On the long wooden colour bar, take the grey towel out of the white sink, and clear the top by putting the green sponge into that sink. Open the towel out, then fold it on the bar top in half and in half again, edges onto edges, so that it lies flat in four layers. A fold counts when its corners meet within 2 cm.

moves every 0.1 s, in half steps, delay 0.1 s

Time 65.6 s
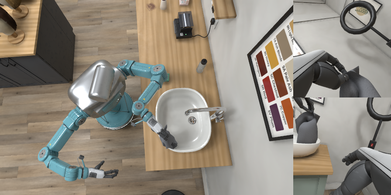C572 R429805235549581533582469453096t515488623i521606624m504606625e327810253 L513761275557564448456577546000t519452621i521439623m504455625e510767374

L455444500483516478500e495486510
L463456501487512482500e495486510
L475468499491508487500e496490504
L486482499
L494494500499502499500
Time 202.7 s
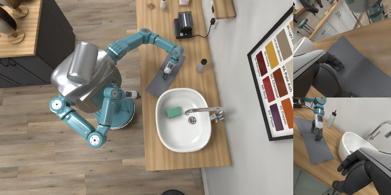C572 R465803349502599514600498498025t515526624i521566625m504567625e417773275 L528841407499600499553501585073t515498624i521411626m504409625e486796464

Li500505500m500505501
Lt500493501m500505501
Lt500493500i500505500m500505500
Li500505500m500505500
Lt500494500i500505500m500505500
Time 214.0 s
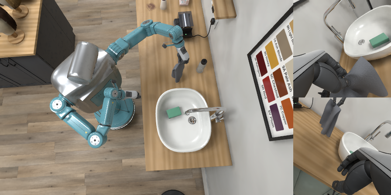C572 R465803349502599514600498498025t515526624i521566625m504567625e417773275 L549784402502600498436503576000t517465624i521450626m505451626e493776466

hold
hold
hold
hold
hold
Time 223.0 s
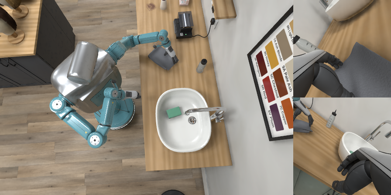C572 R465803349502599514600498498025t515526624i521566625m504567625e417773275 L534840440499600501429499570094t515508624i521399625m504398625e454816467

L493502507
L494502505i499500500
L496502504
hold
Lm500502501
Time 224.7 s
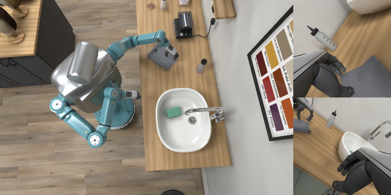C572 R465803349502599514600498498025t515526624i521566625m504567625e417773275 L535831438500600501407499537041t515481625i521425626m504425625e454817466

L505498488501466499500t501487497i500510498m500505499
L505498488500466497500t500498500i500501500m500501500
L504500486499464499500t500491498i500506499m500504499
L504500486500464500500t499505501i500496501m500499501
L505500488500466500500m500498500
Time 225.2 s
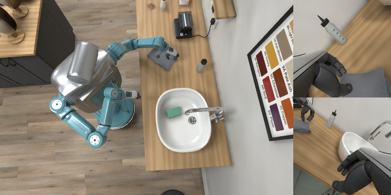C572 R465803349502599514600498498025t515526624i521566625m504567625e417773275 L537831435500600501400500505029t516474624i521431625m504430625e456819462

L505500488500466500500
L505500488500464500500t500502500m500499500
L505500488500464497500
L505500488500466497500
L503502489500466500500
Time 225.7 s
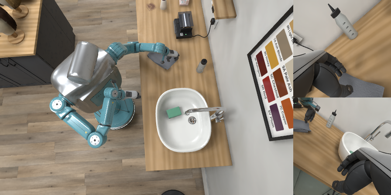C572 R465803349502599514600498498025t515526624i521566625m504567625e417773275 L538831431501600501404501472035t515478624i521428626m504428625e462821457

L503508492500464500500
L503514492500466500500
L502522496500468500500
L501524499500472500500
L500522500500478500500
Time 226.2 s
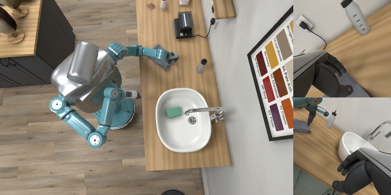C572 R465803349502599514600498498025t515526624i521566625m504567625e417773275 L539834429501600501417501444035t515478624i521428626m504428625e467824451

L499516499500484500500
L499510499
hold
hold
L500500500500500500500
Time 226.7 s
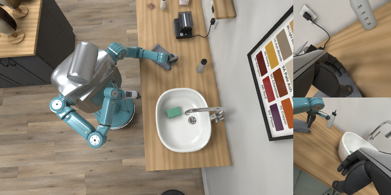C572 R465803349502599514600498498025t515526624i521566625m504567625e417773275 L539837429501600501425501434035t515478624i521428626m504428625e467825448

hold
L501510501
L501520501
L500524500
L500518500
L500510500
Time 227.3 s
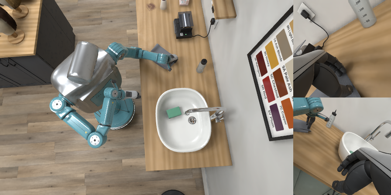C572 R465803349502599514600498498025t515526624i521566625m504567625e417773275 L539840429501600501425501434035t515478624i521428626m504428625e466826448

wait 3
Lt501500501
Lt501496500i500506499m500505500
Li500506500
Lt501495500m500505500
Li500504500m500505500
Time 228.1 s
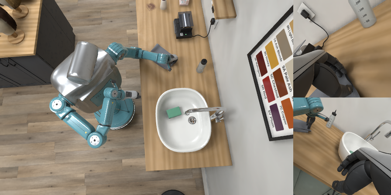C572 R465803349502599514600498498025t515526624i521566625m504567625e417773275 L539840429501600501425501434030t515478624i521433625m504432625e466826448

L500510500i500505500m500505500
Lt501500500i500505500m500505500
Li500505500m500505500
Li500506500m500505500
Li500506500m500506500
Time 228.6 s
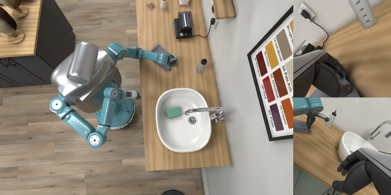C572 R465803349502599514600498498025t515526624i521566625m504567625e417773275 L539840429501600501425501434024t514477624i521440626m504436626e466826448

Li500506500m500501500
Li500506500
Li500506499
Li500507499
Lt501491499i499506498m500504499
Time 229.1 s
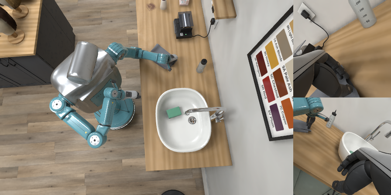C572 R465803349502599514600498498025t515526624i521566625m504567625e417773275 L539840429501600501425502434019t515477624i521449626m504437626e466826448

Lt502476494i498513494m501508497
Lt504463486i497520489m501513494
Lt505463484i498521488m501513494
hold
Lt507478489m500508497
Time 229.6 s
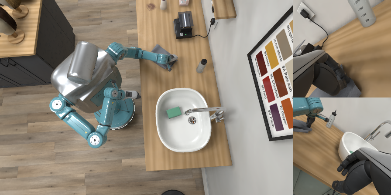C572 R465803349502599514600498498025t515526624i521566625m504567625e417773275 L539841429500600501425501434000t511459620i520461621m505446622e465826448

Lt508478489m500508497
Lt508477489i498514491m500509497
Lm500509497
Lm500510497
Lt509478489
Lm501509496
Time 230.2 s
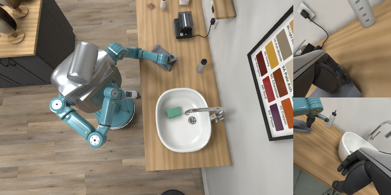C572 R465803349502599514600498498025t515526624i521566625m504567625e417773275 L539841429501600501425502434000t510454619i520463620m504449623e465826448

hold
Lm502509496
hold
hold
L500506500500500500500t508479489
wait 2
L496490504496500498500
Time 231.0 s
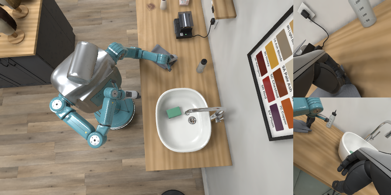C572 R465803349502599514600498498025t515526624i521566625m504567625e417773275 L539841429501600502425502434000t511453619i520463620m504449623e465826448

L491472508490500495500
L485456513486500491500
L482446516485498489500m500511494e489498512
L484450515486498491500
L489460512491500492500
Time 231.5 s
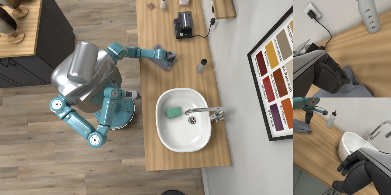C572 R465803349502599514600498498025t515526624i521566625m504567625e417773275 L536833431507600493426500433000t511453619i520463620m503448624e463826449

L494478505495500497500t508479489m503509495
Li499510493
Lt507481491i500508495m503508496
Lt506488495i501504498m502506498
L499500501t505492497i501501500m501505498
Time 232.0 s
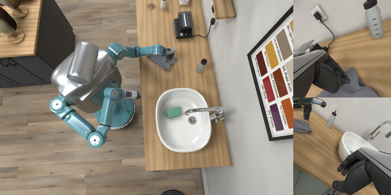C572 R465803349502599514600498498025t515526624i521566625m504567625e417773275 L535827433510599488426499433000t511453619i520462620m503449624e463826450

L496500504501506499500t504502500i503494502m500498499
L491498508501512499500t503519504i504473507m500487501
L484496512501520499500t501532504i503463505m499474502
L479496516501526499500t501530504i503470504m501482501
L475496520504530499500i500482500m501486500
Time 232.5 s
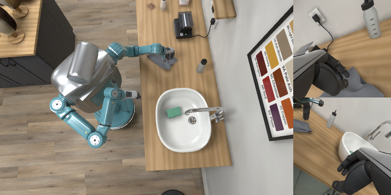C572 R465803349502599514600498498025t515526624i521566625m504567625e417773275 L533827434510599488420500440017t512468622i524439627m503435626e459826451

L472494522504534499500t501506500i498493499
L470494524504536499500
L469494522504536499500i498499499
L469494522504536499500t501500501
L470494524504536499500
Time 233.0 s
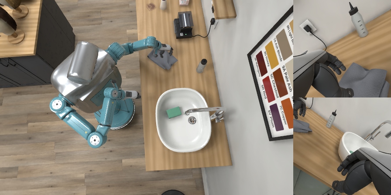C572 R465803349502599514600498498025t515526624i521566625m504567625e417773275 L525825440507599489406503467049t513485623i523422626m504421626e447825457

L470494524504536499500
L472496522504536499500t501500500i499500499m500501499e456484520
L472496522504536499500
L470498524504536499500t501500500i499500500
L472500522504536499500
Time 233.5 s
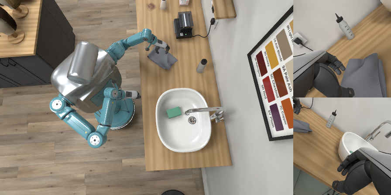C572 R465803349502599514600498498025t515526624i521566625m504567625e417773275 L517824446506599491400506501048t514485624i521422625m504422625e435822462

L472504522504536499500
L469506525504534499500
L467510526504534499500
L467514529506536497500
L469516528504536496500
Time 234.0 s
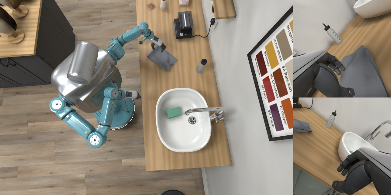C572 R465803349502599514600498498025t515526624i521566625m504567625e417773275 L509825453505600493406507533048t515485624i521421626m504422625e426818464

L469518528504536499500
L470520527504534499500
L475520523504530499500
L481520517503524500500
L485526513503518500500
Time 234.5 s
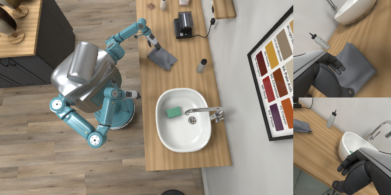C572 R465803349502599514600498498025t515526624i521566625m504567625e417773275 L501830460505600495421507561048t515485624i521421626m504422625e420815465

L490532509503512500500
L494522505501506501500
hold
hold
hold
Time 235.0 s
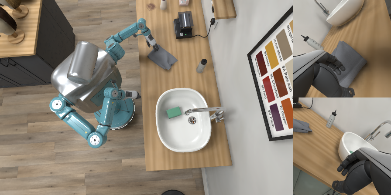C572 R465803349502599514600498498025t515526624i521566625m504567625e417773275 L499835462505600496427506569048t515485624i521421626m504422625e419815465

L501510499
L501522499
L501524499
L501518499
L501514499
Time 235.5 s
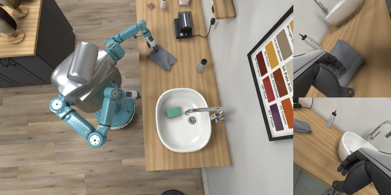C572 R465803349502599514600498498025t515526624i521566625m504567625e417773275 L499839462504600496427506569048t515485624i521421626m504422625e419816464

L501510499
hold
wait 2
L501502499t500495500i500505500m500505500
L503502497499500499500
L504502496i500505500m500505500
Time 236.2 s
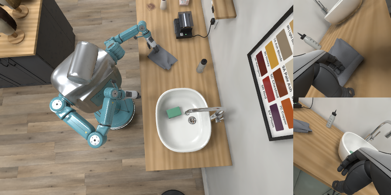C572 R465803349502599514600498498025t515526624i521566625m504567625e417773275 L499841461505600496427506568046t515484624i521423626m504423625e419817463

L504502496499500499500t500496500i500506500m500505500
L506502495497500497500i500506500m500505500
L506502495t500496500i500506500m500505500
L504502496497500497500t500495500i500506500m500505500
L504502496497500497500i500506500m500505500
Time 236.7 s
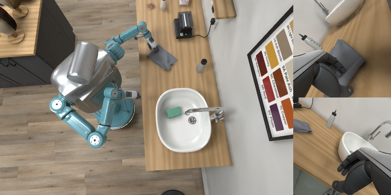C572 R465803349502599514600498498025t515526624i521566625m504567625e417773275 L501841460506600494427508568034t515480624i521432626m504431625e419818462

L504502496496500496500t500495500i500506500m500505500
L506504495496500496500t500495500i500506500m500505500
L506504495496500496500t500494500i500506500m500505500
L504504496495500494500t500494500i500507500m500505500
L504504496493500493500t500494500i500507500m500505500
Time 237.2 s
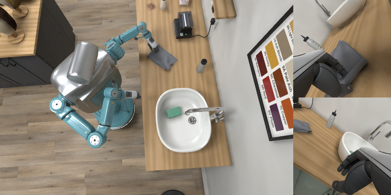C572 R465803349502599514600498498025t515526624i521566625m504567625e417773275 L502840459509599492428512568020t515475625i521440626m504439625e419819461

L504506496492500491500t500493500i500507499m500505500
L504506496489500491500t501493500i500508499m500505500
L503506497489500491500t501493500i500507499m500505500
Lt501492500m500505500
L501508499497500497500t500493499i500505498m500506499
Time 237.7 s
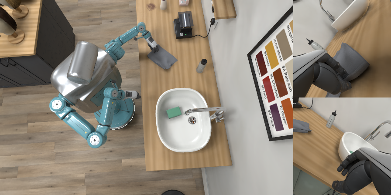C572 R465803349502599514600498498025t515526624i521566625m504567625e417773275 L503840458516598486429521567007t515469625i521448626m504446626e419820459

Lt500494499i500503499
Lt502479493i498512495m501507496
Lt504465486i497520490m502511494
Lt506456478i496527485m502515492
L501508499m501514492
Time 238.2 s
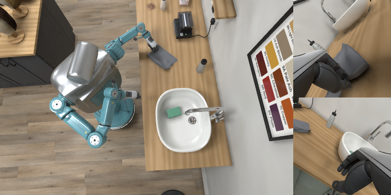C572 R465803349502599514600498498025t515526624i521566625m504567625e417773275 L503840458518597484429524567002t515467625i521451625m504449626e419821458

hold
hold
Lm503514492
L500504500
L501490499503500503500
L504472496505500506500m502515492e513492515
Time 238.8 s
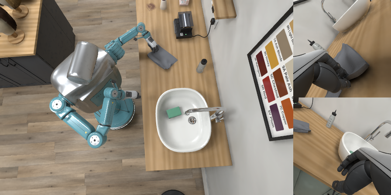C572 R465803349502599514600498498025t515526624i521566625m504567625e417773275 L503840458518597484429524567001t515466625i522451625m503449626e419821458

L506452495507500507500
L506442495508500509500
L503446495507500507500
L502456496505502506500
L501474499
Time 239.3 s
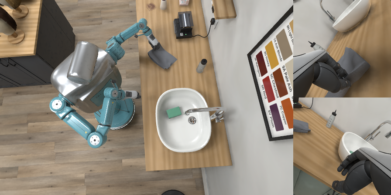C572 R465803349502599514600498498025t515526624i521566625m504567625e417773275 L504828457511599490428515568001t515466625i522451625m503449626e423816465

L501492499501500501500
hold
hold
hold
L500484500
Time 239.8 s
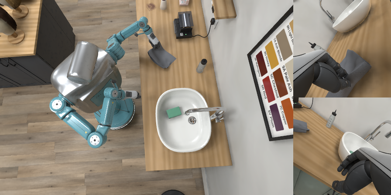C572 R465803349502599514600498498025t515526624i521566625m504567625e417773275 L504825457510599491428513568001t515466625i522451625m503449626e424814467

L501466499501500501500
L501448499504500504500
L503436497505500506500
L502426496505500506500
L503420495505500506500
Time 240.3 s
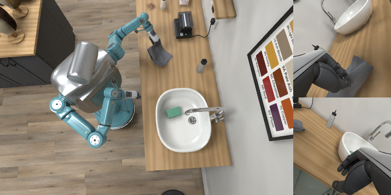C572 R465803349502599514600498498025t515526624i521566625m504567625e417773275 L504813457507600494428509568001t515466625i522451625m503449626e428809473

L504418496505500506500
L503420497505500506500
L503422497504500504500
L502428496504500504500
L502442496504500504500
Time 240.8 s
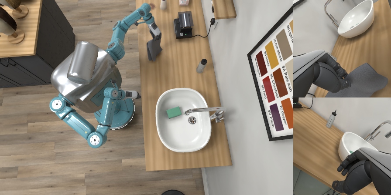C572 R465803349502599514600498498025t515526624i521566625m504567625e417773275 L505791456502600499427502569001t515466625i522451625m503449626e439795482

L501458499
L500478500500500503500
L500492500
hold
hold
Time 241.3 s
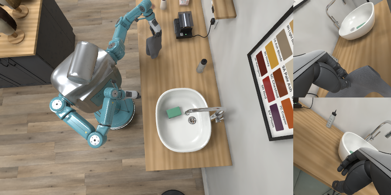C572 R465803349502599514600498498025t515526624i521566625m504567625e417773275 L505784456500600500427500569001t515466625i522451625m503449626e445788485

hold
hold
hold
hold
hold
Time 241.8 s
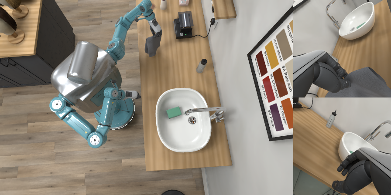C572 R465803349502599514600498498025t515526624i521566625m504567625e417773275 L505784456500600500427500569001t515466625i522451625m503449626e445788485

hold
hold
hold
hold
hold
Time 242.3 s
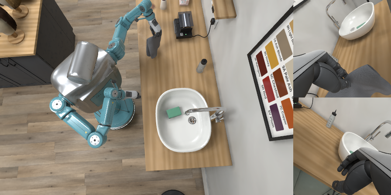C572 R465803349502599514600498498025t515526624i521566625m504567625e417773275 L505784456500600500427500569001t515466625i522451625m503449626e445789485

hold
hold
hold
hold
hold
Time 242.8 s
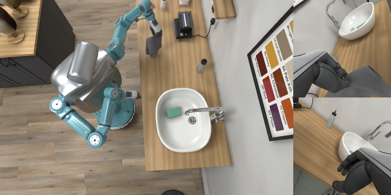C572 R465803349502599514600498498025t515526624i521566625m504567625e417773275 L505784456500600500427500569001t515466625i522451625m503449626e445789485

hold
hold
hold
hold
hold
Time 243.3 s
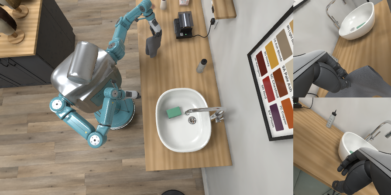C572 R465803349502599514600498498025t515526624i521566625m504567625e417773275 L505784456500600500427500569001t515466625i522451625m503449626e445789485

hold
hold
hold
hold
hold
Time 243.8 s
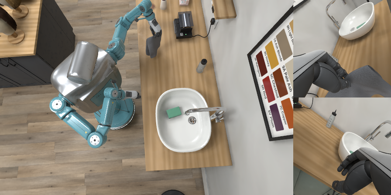C572 R465803349502599514600498498025t515526624i521566625m504567625e417773275 L505784456500600500427500569001t515466625i522451625m503449626e445789485

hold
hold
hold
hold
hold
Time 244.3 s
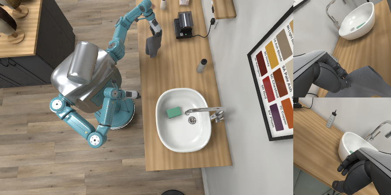C572 R465803349502599514600498498025t515526624i521566625m504567625e417773275 L505784456500600500427500569001t515466625i522451625m503449626e445789485

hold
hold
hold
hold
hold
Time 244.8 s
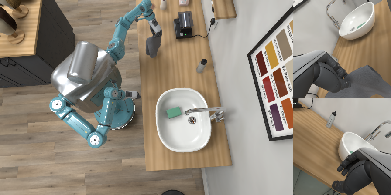C572 R465803349502599514600498498025t515526624i521566625m504567625e417773275 L505784456500600500427500569001t515466625i522451625m503449626e445789485

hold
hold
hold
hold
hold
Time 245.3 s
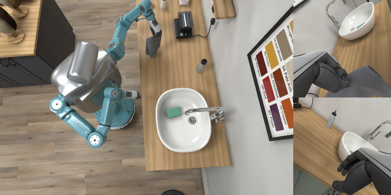C572 R465803349502599514600498498025t515526624i521566625m504567625e417773275 L505784456500600500427500569001t515466625i522451625m503449626e445789485

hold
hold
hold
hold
L507500493496502496500
L515498484492502491500
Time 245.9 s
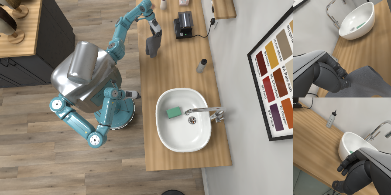C572 R465803349502599514600498498025t515526624i521566625m504567625e417773275 L505784456500600500427500569001t515466625i522451625m503449626e445789485

L524498476487502485500
L530500468483502481500
L536500462477502477500
L541498458476504476500
L542498457475504474500
